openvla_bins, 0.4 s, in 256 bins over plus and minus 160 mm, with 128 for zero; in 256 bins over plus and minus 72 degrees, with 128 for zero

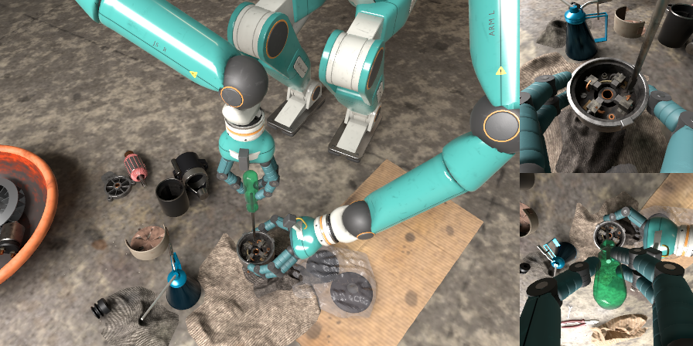R -18 27 724, 2 65 76, 100 5 -7, 13, tips 0 -15 145, 12 12 145, -12 18 146. L -5 166 851, -85 33 41, 2 -76 64, 72, tips 0 46 145, 12 -43 146, -12 -43 146. Camera 846, -4 -63 -78

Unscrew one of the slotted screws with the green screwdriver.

127 129 127 125 78 66 0 128 128 128 128 128 128 128 128 128 126 128 128 129 135 137 116 128 128 128 128 128 128 128 128 128
